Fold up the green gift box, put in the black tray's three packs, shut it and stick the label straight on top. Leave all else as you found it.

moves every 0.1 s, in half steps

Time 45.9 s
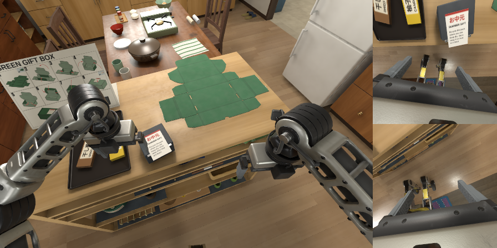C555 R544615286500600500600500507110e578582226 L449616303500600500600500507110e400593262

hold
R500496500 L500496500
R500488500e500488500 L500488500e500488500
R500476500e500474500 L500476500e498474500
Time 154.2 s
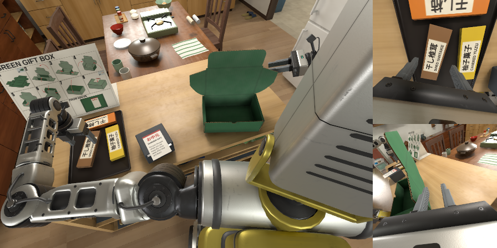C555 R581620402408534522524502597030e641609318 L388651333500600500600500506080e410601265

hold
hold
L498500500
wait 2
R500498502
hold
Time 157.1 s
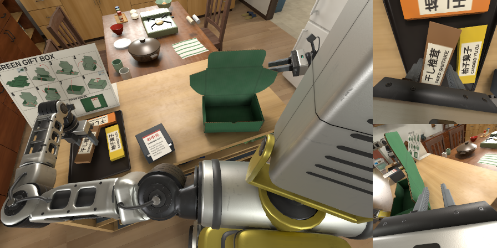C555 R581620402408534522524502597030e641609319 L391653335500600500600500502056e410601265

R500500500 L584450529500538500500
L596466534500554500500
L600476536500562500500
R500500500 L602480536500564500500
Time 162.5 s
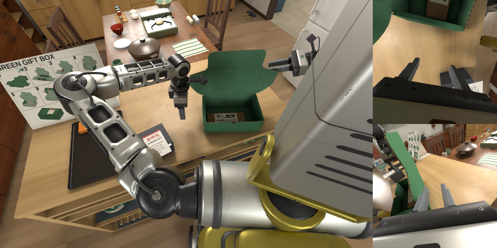C555 R581620402408534522524502597030e641609319 L487640362500600501494501400074e432571321

L396504474500534500500
L396504474500540500500
L398504472498544502500
L398504470500544502500
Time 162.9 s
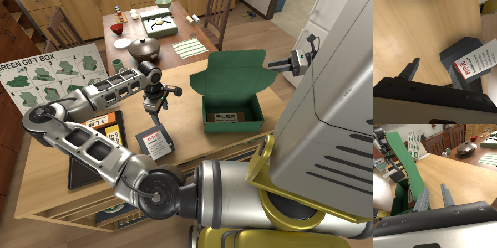C555 R581620402408534522524502597030e641609319 L464641356500600500464500407074e418578304

L398504470500544502500
L398504470500544500500
L398504470500544500500
L398506470500544502500
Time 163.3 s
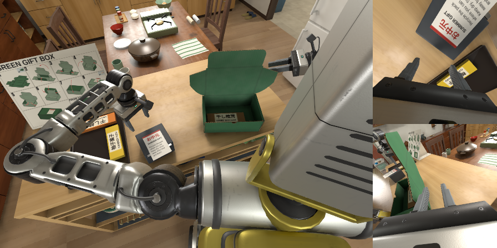C555 R581620402408534522524502597030e641609319 L442642349501600501436501423074e411588286

L398508470500544502500
L398510470498544502500
L398514470498544502500e499534450
L404520474500542502500e501536456
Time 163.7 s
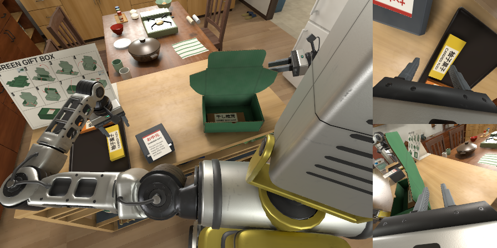C555 R581620402408534522524502597030e641609319 L420644343500600500415500447074e409595273

L433532482500536500500e500522470
Re502494502 L465540490500528500500
L488528495500516502500
hold
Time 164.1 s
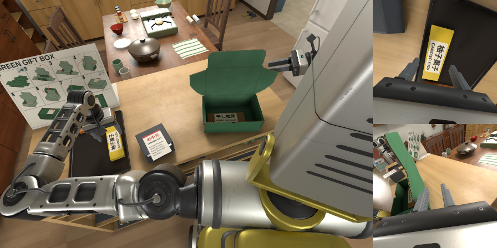C555 R581620402408534522524502597030e641608319 L413651340500600500407500463074e409598268

hold
hold
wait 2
L500500502
L500498502
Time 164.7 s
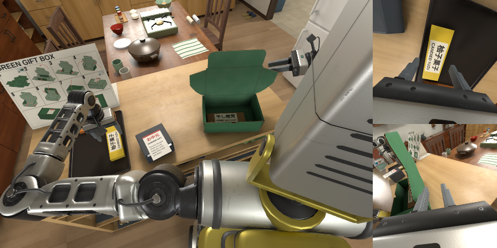C555 R581620402408534522524502597030e641608319 L413651341500600500407500462074e409598268

hold
hold
hold
L500534500500500500460
L500562498500500500460
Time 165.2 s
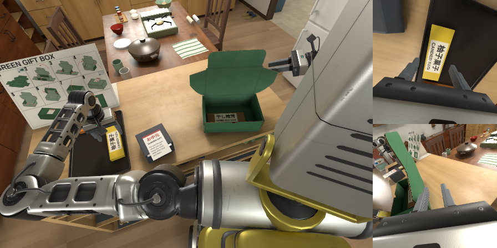C555 R581620402408534522524502597030e641608319 L413653341500600500407500462070e409598268

L498556498500500500460
L498530498
L494512498
L490506495
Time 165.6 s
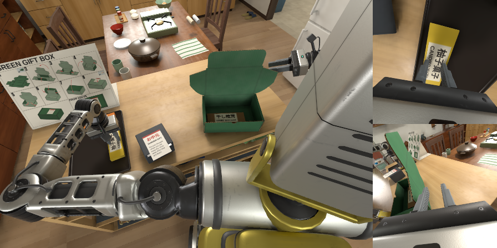C555 R581620402408534522524502597030e641608319 L413660340500600501407500463029e409597269

L490496495
L494488496500498500540
L498486500500500500540
L498494500500500500525
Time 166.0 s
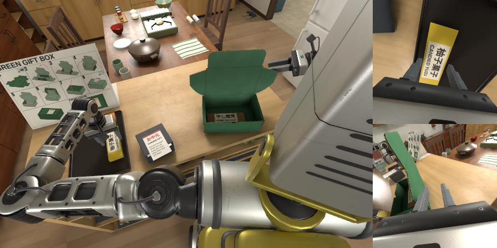C555 R581620402408534522524502597030e641608319 L411659340500600500407500462070e409598268

L498502500
L500508500
L500520500
L500530500
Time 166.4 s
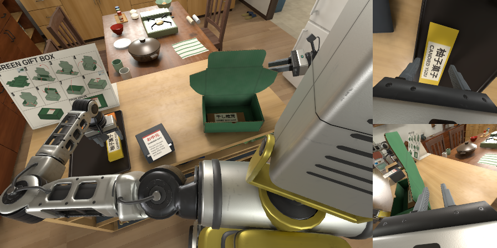C555 R581620402408534522524502597030e641608319 L411661340500600500408500462072e409597268

L500522498
L500508500500500500478
hold
L502500502
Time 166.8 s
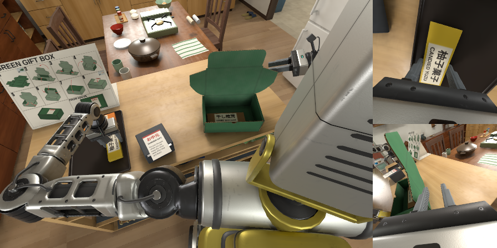C555 R581620402408534522524502597030e641608319 L411663340500600500407500462057e409597268

hold
hold
L502500500500500500504
hold
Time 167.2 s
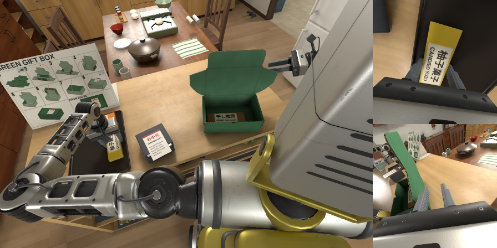C555 R581620402408534522524502597030e641608319 L412663340500600500407500462057e409597269

L500500500
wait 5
L498500498
hold
L500500500
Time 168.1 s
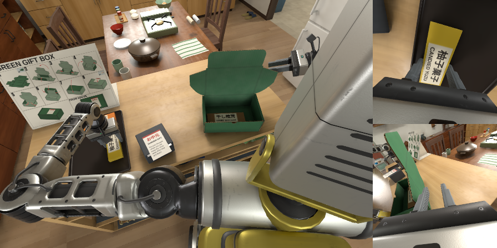C555 R581620402408534522524502597030e641608319 L411663340500600500408500462057e409597268

hold
L500496500
L500476500
L502448502500498500500
L512420503500490500500
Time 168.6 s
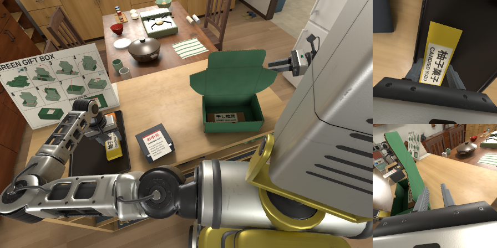C555 R581620402408534522524502597030e641608319 L411658340500600500408500461057e409597268

L524408507500480500500
L553420515500466500500
L580442525498454500500
L596462530498448500500
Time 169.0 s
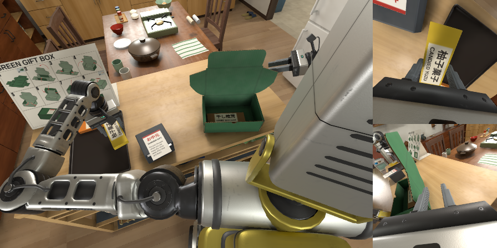C555 R581620402408534522524502597030e641608319 L422641343500600501420500441057e409594272

L602478530500448498500
L604486530500448498500
L604490532500446498500
L604496532500446500500e520456573
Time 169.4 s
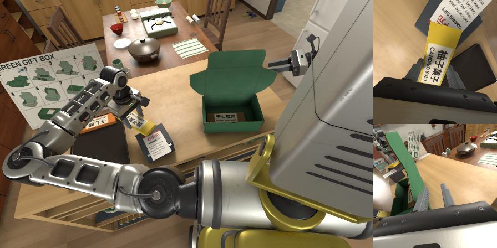C555 R581620402408534522524502597030e641608319 L444638350500600500449500414057e411588286

L604498532500446500500
L604496532502446500500
L606500530500448498500
L606500530500458498500
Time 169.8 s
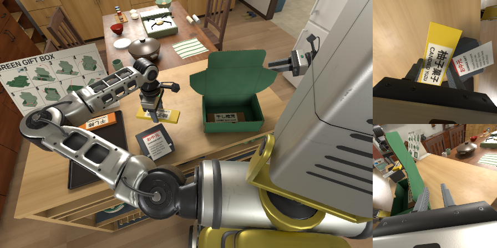C555 R581620402408534522524502597030e641608319 L467638357499600500486500401057e418578304

L604500530500470498500e559466579
L606498530502482500500e567468576
L606498528502494500500e572472572
L606500526
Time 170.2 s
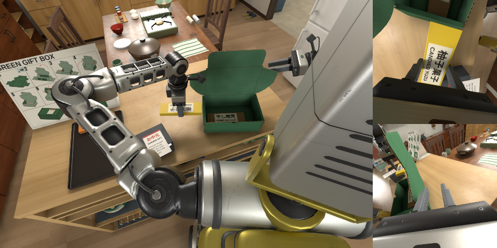C555 R581620402408534522524502597030e641608319 L490638363499600500500500400057e433572321

L606498524
L607500518
L609498514e587490549
L609500506e589490541
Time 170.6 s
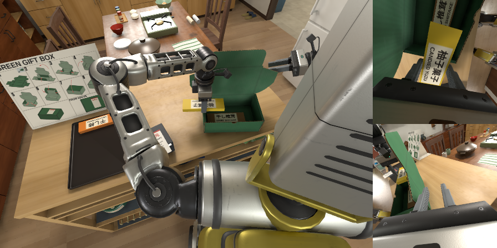C555 R581620402408534522524502597030e641608319 L514638367499600500500500400057e451570334

L606502502e590496535
L602516500e590508531
L590534501e580520525
L554566499e551534519
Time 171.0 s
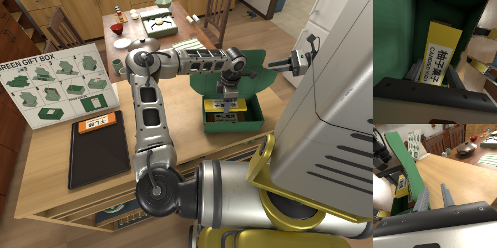C555 R581620402408534522524502597030e641608319 L535641367499600500500500400057e470571341

L516590499e519542513
L496586500e505542510
L492564500e500532506
L496534500
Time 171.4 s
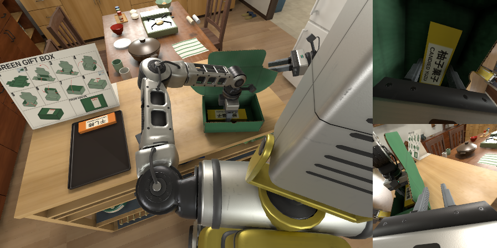C555 R581620402408534522524502597030e641608319 L537658367500600500500500400057e473580343

L498512500
hold
hold
L498500500500500500517
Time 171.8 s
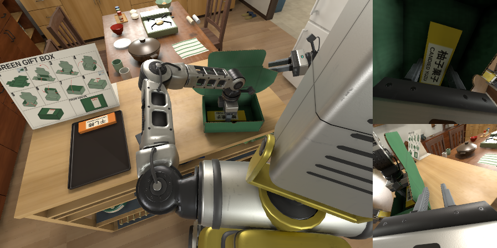C555 R581620402408534522524502597030e641608319 L537660367500600500500500400057e474580343

hold
hold
hold
L502486500
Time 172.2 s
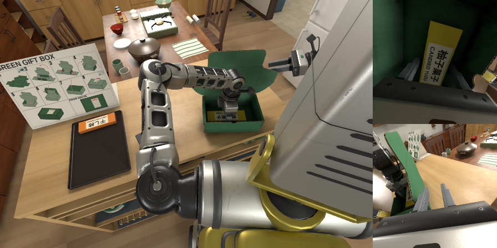C555 R581620402408534522524502597030e641608319 L537660367500600500500500400074e473580343

L500462500
L494434500
L482410501
L456418501e453454479
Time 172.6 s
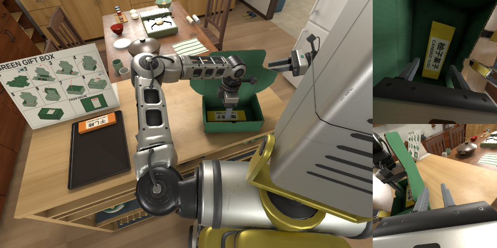C555 R581620402408534522524502597030e641608319 L534644368500600501500501400074e470574342

L420448501e426468472
L396478500e410488467
L388494501e408500463
L388500501e413504459
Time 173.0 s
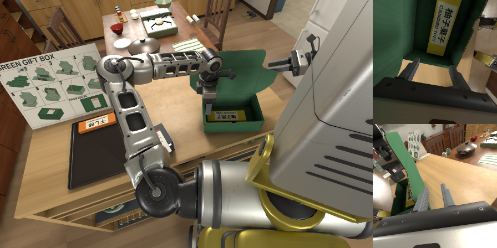C555 R581620402408534522524502597030e641608319 L512640368500600501500501400074e452570335

L388502501e415508453
L388502501e421512449
L388502503e427514446
L388502501e433518444
